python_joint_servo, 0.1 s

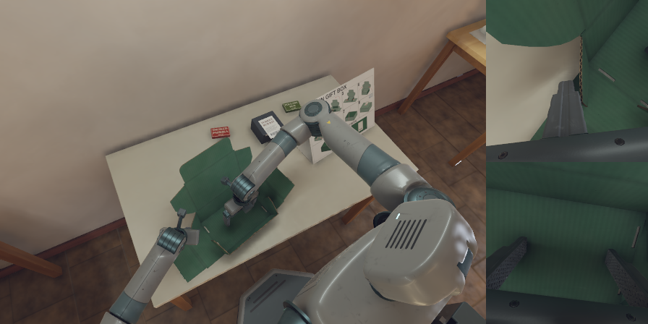R joints 78 17 -113 107 67 -70 95, 484 -20 15, 4 0 -100, 4 -100 0, 120. L joints 48 51 -75 118 49 -62 26, 545 187 36, 31 -30 -90, -66 -75 2, 0. Torso joints 769. Base. Camera 159 279 1149, 38 -35 -85, -62 -78 4
right.servo_j([1.357, 0.292, -1.965, 1.871, 1.177, -1.214, 1.663])
right.gripper.move(0.120)
left.servo_j([0.834, 0.890, -1.303, 2.053, 0.857, -1.078, 0.448])
left.gripper.move(0.000)
torso.move(0.769)
base.move(0.000, 0.000, 0.000)

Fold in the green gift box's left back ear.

right.servo_j([1.341, 0.289, -1.977, 1.858, 1.153, -1.204, 1.666])
left.servo_j([0.849, 0.917, -1.349, 2.127, 0.861, -1.026, 0.249])
torso.move(0.768)
